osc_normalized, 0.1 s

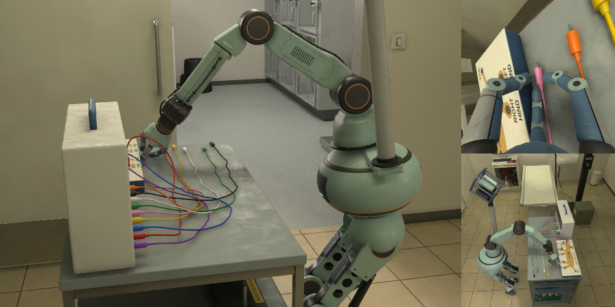R 648 -47 17, 49 -48 -72, -52 50 -69, 24, tips 0 -21 147, 18 8 146, -18 8 146. Base. Camera 330 1868 621, 2 -95 -30, -100 -1 -1

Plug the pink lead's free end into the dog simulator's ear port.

[0.000, 0.000, 0.000, 0.000, 0.000, 0.000, 0.61, 0.000, 0.000, 0.000, 0.002, 0.006, -0.002, -0.001, 0.008, 0.000, 0.000, 0.000, 0.000]
